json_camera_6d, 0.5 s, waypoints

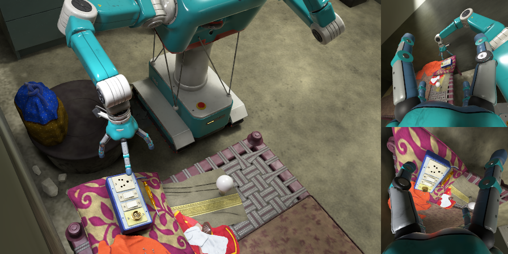R -182 67 1079, 3 73 68, 98 -16 13, 126, tips 0 -70 123, 92 0 112, 0 70 123, -92 0 112. L 178 -454 1170, -76 52 -40, -63 -75 22, 126, tips 0 73 123, 73 0 123, 0 -73 123, -73 0 123. Camera 1123, 9 -62 -78
{"right": {"position": [-0.182, 0.067, 1.079], "rotation": [-0.201, -0.662, 0.722, 0.979, -0.159, 0.127], "gripper": 0.126, "thumb": [0.000, -0.070, 0.123], "index": [0.092, 0.000, 0.112], "middle": [0.000, 0.070, 0.123], "ring": [-0.092, 0.000, 0.112]}, "left": {"position": [0.178, -0.454, 1.170], "rotation": [0.186, -0.416, -0.890, -0.628, -0.747, 0.218], "gripper": 0.126, "thumb": [0.000, 0.073, 0.123], "index": [0.073, 0.000, 0.123], "middle": [0.000, -0.073, 0.123], "ring": [-0.073, 0.000, 0.123]}}

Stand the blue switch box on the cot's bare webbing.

{"right": {"position": [-0.172, 0.122, 1.074], "rotation": [-0.458, -0.591, 0.664, 0.871, -0.151, 0.467], "gripper": 0.126, "thumb": [0.000, -0.070, 0.123], "index": [0.096, 0.000, 0.108], "middle": [0.000, 0.070, 0.123], "ring": [-0.095, 0.000, 0.109]}, "left": {"position": [0.179, -0.454, 1.170], "rotation": [0.185, -0.417, -0.890, -0.628, -0.747, 0.219], "gripper": 0.126, "thumb": [0.000, 0.073, 0.123], "index": [0.073, 0.000, 0.123], "middle": [0.000, -0.073, 0.123], "ring": [-0.073, 0.000, 0.123]}}
